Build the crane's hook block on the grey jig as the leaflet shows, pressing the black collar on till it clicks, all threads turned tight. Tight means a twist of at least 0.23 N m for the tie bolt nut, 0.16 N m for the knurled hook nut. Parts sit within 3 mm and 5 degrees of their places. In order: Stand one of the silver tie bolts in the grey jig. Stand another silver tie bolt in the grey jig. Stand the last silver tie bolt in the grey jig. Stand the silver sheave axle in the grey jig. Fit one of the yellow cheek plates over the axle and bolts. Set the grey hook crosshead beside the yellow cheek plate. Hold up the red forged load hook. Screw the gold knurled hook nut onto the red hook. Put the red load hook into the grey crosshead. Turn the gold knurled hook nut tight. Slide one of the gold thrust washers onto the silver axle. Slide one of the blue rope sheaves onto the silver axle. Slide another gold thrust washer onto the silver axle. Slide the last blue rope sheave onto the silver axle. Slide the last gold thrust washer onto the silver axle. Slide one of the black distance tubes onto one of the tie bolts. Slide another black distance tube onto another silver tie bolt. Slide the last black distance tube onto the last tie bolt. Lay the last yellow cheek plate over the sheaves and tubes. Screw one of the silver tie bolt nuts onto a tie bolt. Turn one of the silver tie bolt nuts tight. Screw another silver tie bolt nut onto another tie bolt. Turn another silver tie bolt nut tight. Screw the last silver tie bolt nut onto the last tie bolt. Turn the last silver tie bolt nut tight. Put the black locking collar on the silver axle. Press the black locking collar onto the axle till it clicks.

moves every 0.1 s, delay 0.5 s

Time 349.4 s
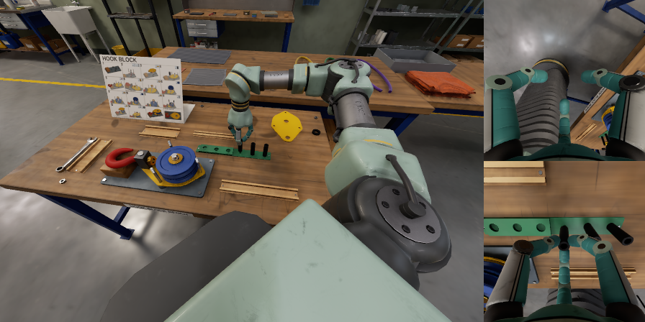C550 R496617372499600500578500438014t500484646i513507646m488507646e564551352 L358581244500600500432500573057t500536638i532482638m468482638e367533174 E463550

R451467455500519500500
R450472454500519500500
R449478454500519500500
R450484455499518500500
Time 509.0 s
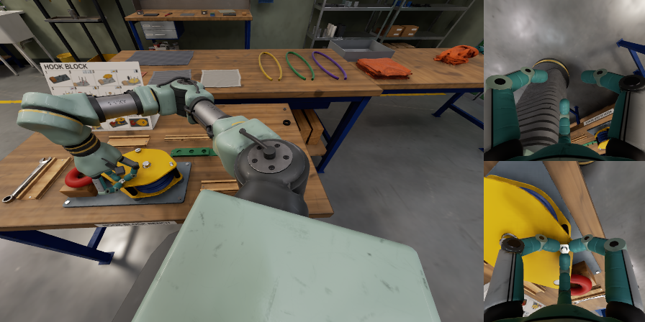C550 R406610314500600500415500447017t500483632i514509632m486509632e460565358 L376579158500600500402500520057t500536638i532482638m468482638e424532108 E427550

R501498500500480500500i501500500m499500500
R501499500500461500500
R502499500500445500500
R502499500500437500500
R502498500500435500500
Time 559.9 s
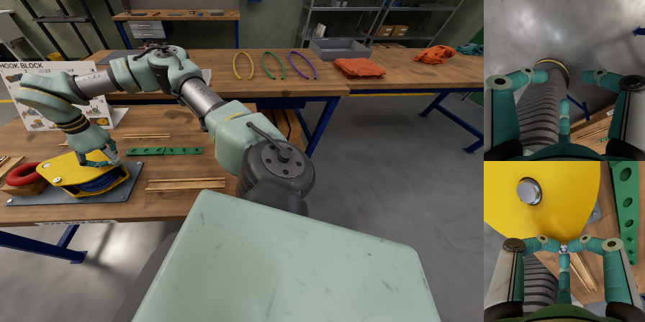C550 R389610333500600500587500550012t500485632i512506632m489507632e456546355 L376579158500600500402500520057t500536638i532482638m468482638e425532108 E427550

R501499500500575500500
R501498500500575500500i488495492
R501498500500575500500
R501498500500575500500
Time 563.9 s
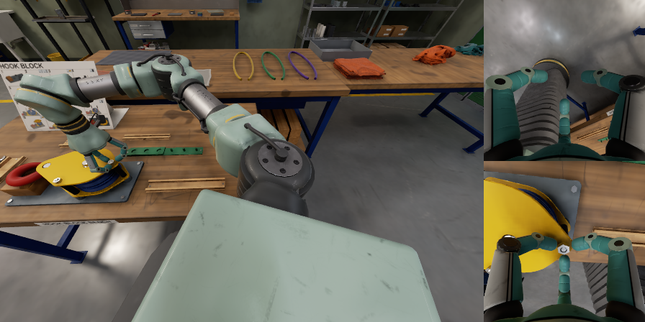C550 R389610333500600500596500471026t500479632i518511632m482511633e456550355 L376579158500600500402500520057t500536638i532482638m468482638e424532108 E427550

R501499500500425500500
R501499501499425500500
R501498501499424500500
R501499501499424500500
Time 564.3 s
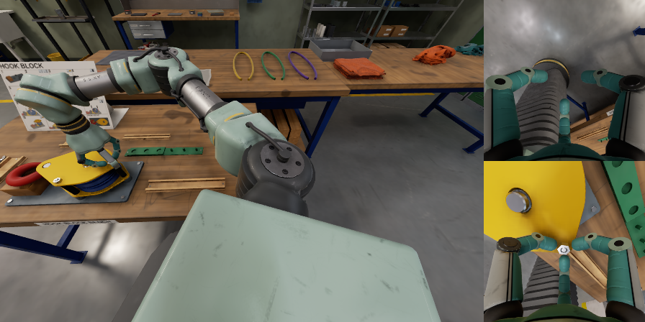C550 R389611333500600500587500550026t500479632i518511632m482511633e456547355 L376579158500600500402500520057t500536638i532482638m468482638e424532108 E427550

R501498500500424501500
R501498500500429501500
R501499500500447500500
hold
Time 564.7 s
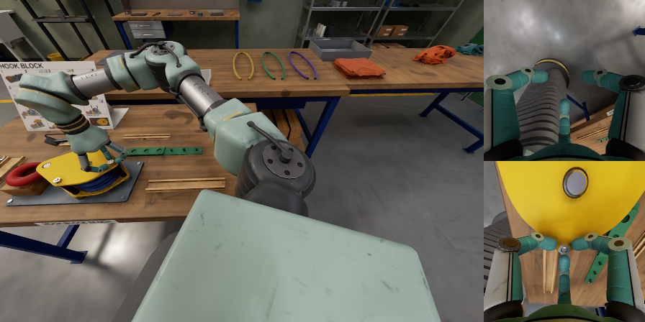C550 R389611333500600500523500597026t500479632i518511632m482511633e456544354 L376579158500600500402500520057t500536638i532482638m468482638e424532108 E427550

hold
hold
hold
hold
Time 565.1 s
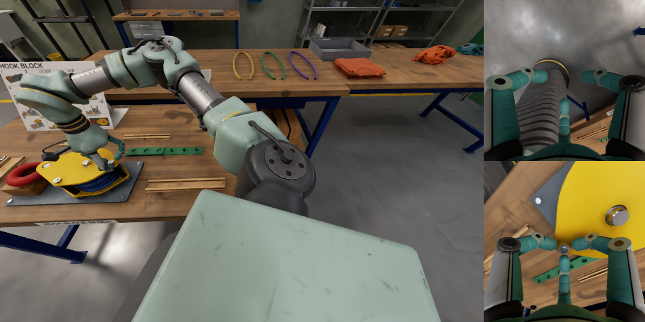C550 R389610333500600500441500581026t500479632i518511632m482511633e456541354 L376579158500600500402500520057t500536638i532482638m468482638e424532108 E427550

R501499500500499501500t500505501i496498501m504497500
R501499500500501501500
R502499500500520500500i496497500m504497500
R502499500500543500500t500504500i495497500m505498500
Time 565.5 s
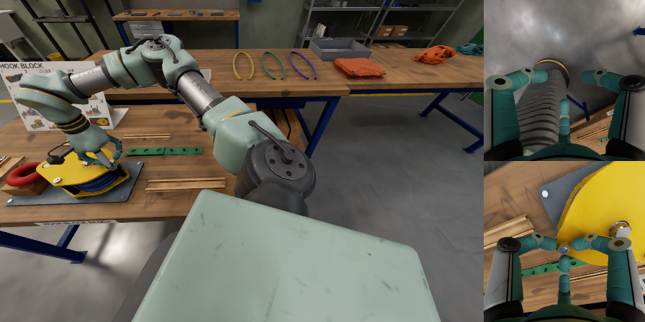C550 R388611333500600500432500574026t500479632i518511632m482511633e455540353 L376579158500600500402500520057t500536638i532482638m468482638e424532108 E427550

R502499500500562500500t500504500i495497500m505498500
R502499501500572500500t500500499i499500499m501500499e498512501
R502499500500575500500t500503497i495497496m505497496
R502499501500576500500t500506495i490495492m509494492
R502498500500576500500t500509494i487493490m512492491
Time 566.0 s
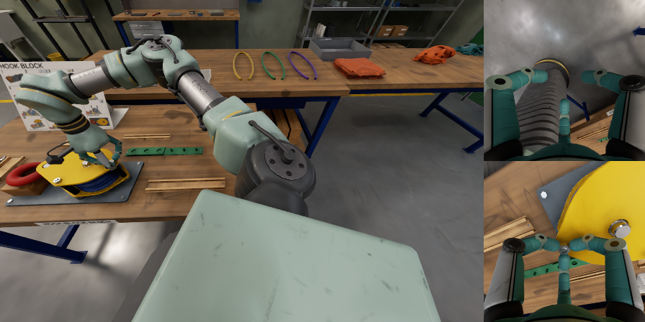C550 R388611333500600500439500579017t500484633i514508633m486508633e455541353 L376579158500600500402500520057t500536638i532482638m468482638e424532108 E427550

R502498500500576500500i488494491
R502498499500576500500
R502498499500576500500
R502498499500576500500
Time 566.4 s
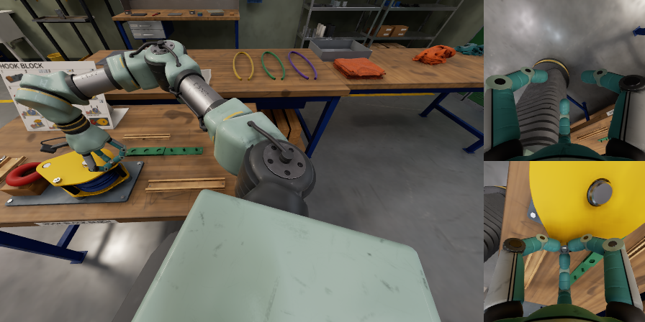C550 R389611333500600500509500600014t500485632i513507633m488508632e456543354 L376579158500600500402500520057t500536638i532482638m468482638e424532108 E427550

R501498499500576500500m512495492
R501498500500576500500
R501498500500576500500
R501498500500576500500
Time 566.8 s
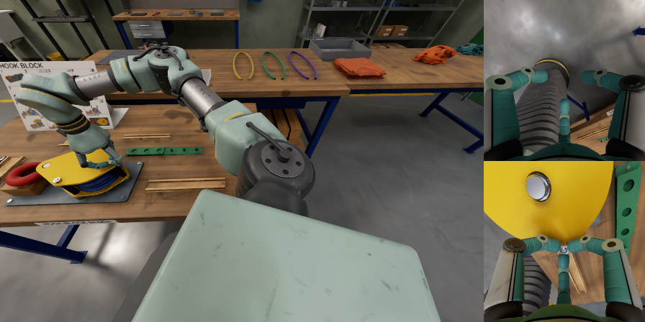C550 R389611333500600500579500561012t500485632i512507632m488506632e456546355 L376579158500600500402500520057t500536638i532482638m468482638e425532108 E427550

R501498499500576500500
R501498499500576500500
R501498499500576500500
R501497500500575500500i490492491m512494491
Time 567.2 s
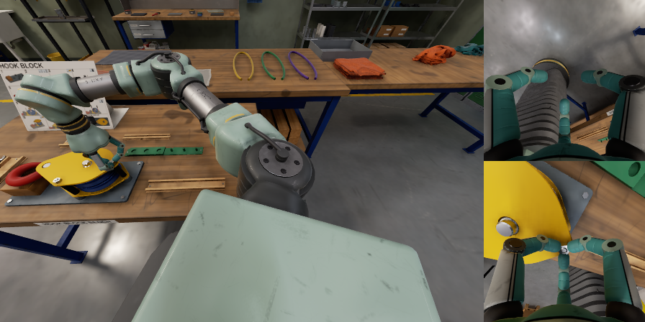C550 R389611333500600500599500484012t500485632i512507632m488506632e456549355 L376579158500600500402500520057t500536638i532482638m468482638e425532108 E427550

R501497500500575500500
R501497500500576500500
R501498500500576500500
R501498500500576500500e495516496
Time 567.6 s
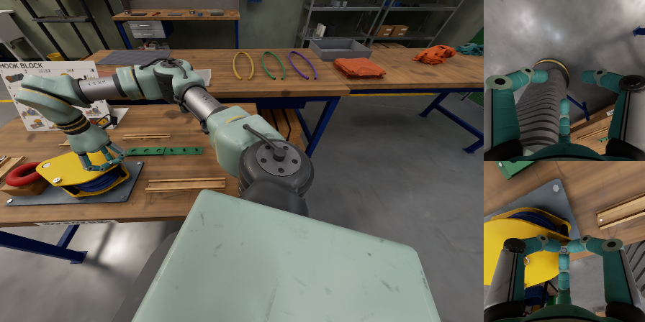C550 R389611333500600500556500417012t500485632i512507632m488506632e456552355 L376579158500600500402500520057t500536638i532482638m468482638e425532108 E427550

R501498500500576500500
R501498500500576500500
R501498500500572500500t500506496i492494494m509496494
R501497500500553500500t500502499i497498498m503498498
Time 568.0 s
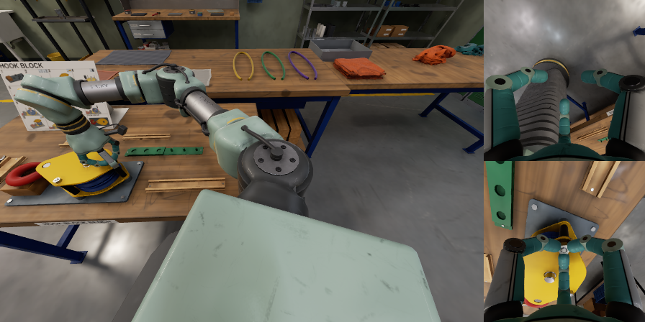C550 R389611333500600500478500402012t500485632i512507632m488506632e456556355 L376579158500600500402500520057t500536638i532482638m468482638e425532108 E427550

R501497500500531500500t500499500i501500500m499500500
Rt500498500i502501500m498501500
Rt500497500i503502500m497502500
Rt500496500i503503500m496502500
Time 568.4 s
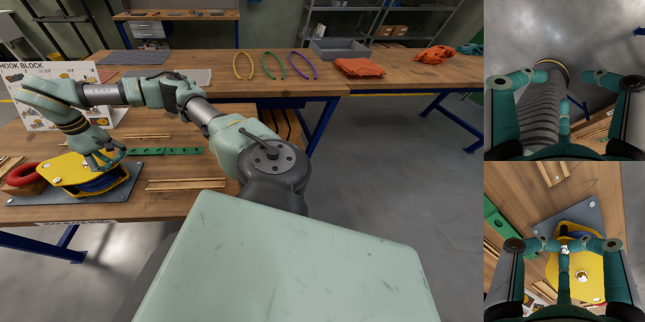C550 R389611333500600500414500449012t500485632i512507632m488506632e455561355 L376579158500600500402500520057t500536638i532482638m468482638e425532108 E427550

Rt500496500i504503500m496503500
hold
hold
hold
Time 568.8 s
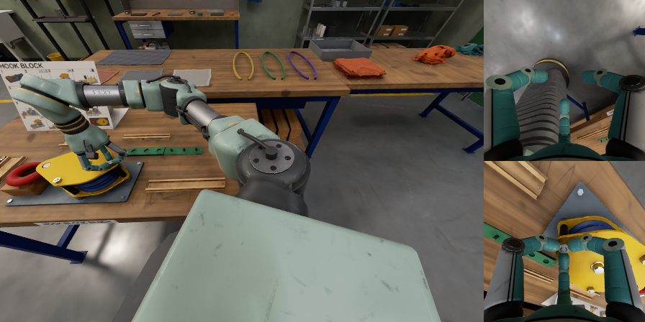C550 R388610333500600500401500484016t500483633i513507632m486507633e455563354 L376579158500600500402500520057t500536638i532482638m468482638e424532108 E427550

R502499501500496500500
R502499500500477500500
R502499500500455500500
R502499500500437500500
R501499500500429500500
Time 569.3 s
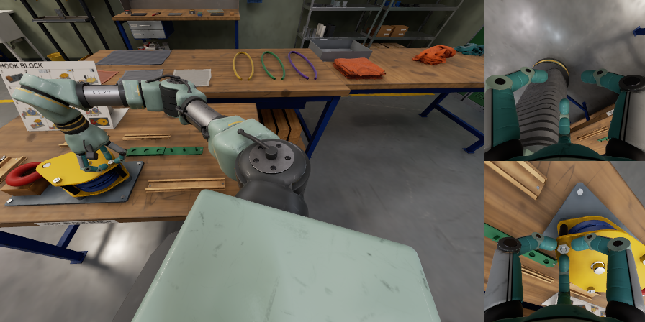C550 R388610333500600500401500484025t500479633i517510632m482510633e455563354 L376579158500600500402500520057t500536638i532482638m468482638e424532108 E427550

R501499500500426500500
R501499500500425500500
R502499500500425500500
R502498500500425500500
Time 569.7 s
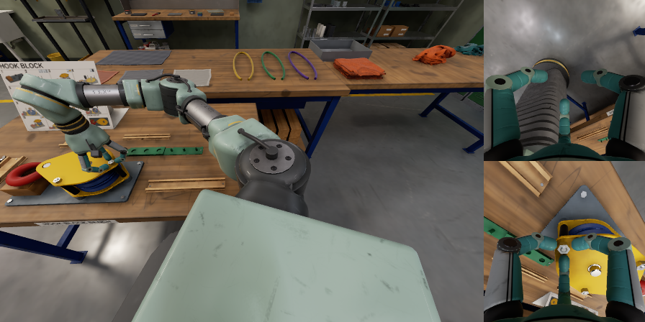C550 R388610333500600500406500466026t500479633i518510632m482510633e455562354 L376579158500600500402500520057t500536638i532482638m468482638e424532108 E427550

R502498500500425500500
R502498500500425500500
R502499500500425500500
R502499500500425500500
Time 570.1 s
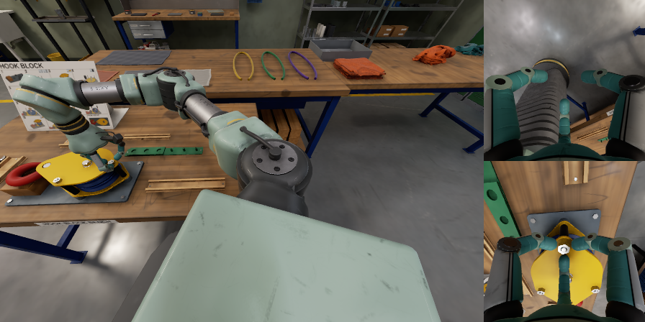C550 R388611333500600500457500410026t500479633i518510632m482510633e455558355 L376579158500600500402500520057t500536638i532482638m468482638e424532108 E427550

R502499501500424500500
R501499501500424500500
R501499501500424500500
R501499500500425500500
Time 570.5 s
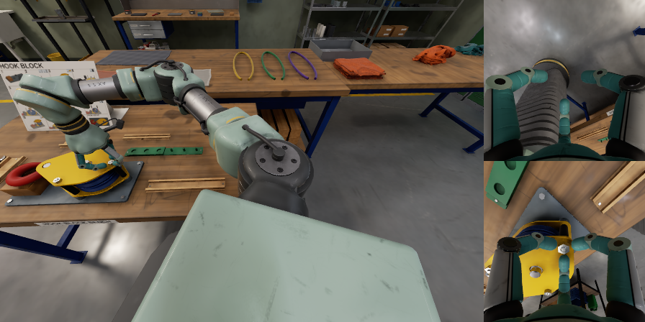C550 R389610333500600500535500406026t500479633i518510632m482510633e456553355 L376579158500600500402500520057t500536638i532482638m468482638e424532108 E427550

R501498500500425500500
R501498501500425500500
R501498501500425500500
R501499501499425500500
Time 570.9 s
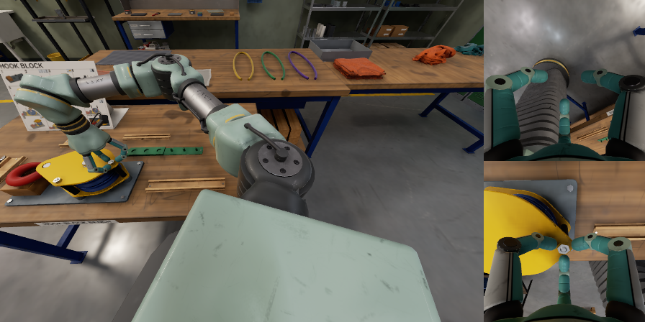C550 R389611333500600500592500462026t500479633i518510632m482510633e456549355 L376579158500600500402500520057t500536638i532482638m468482638e424532108 E427550

R501499501499424500500
R501499500500424500500
R501499500500424500500
R501499500500425500500
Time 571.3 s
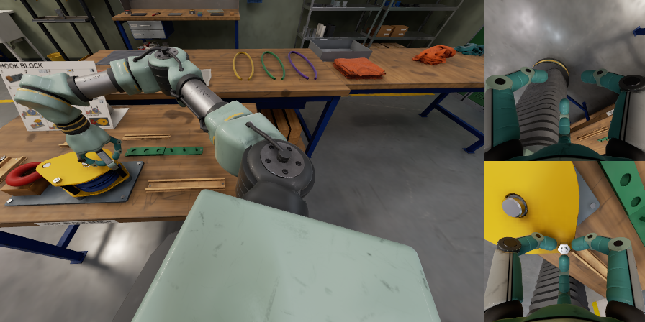C550 R389611333500600500591500541026t500479633i518510632m482510633e456546355 L376579158500600500402500520057t500536638i532482638m468482638e424532108 E427550

R501498500500425500500
R501498500500428500500
R501499500500447500500
R501499500500469500500
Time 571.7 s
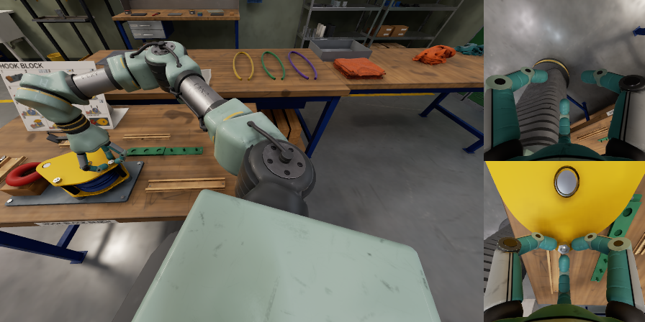C550 R389610333500600500533500594026t500479633i518510632m482510633e456543354 L376579158500600500402500520057t500536638i532482638m468482638e424532108 E427550

hold
hold
hold
hold
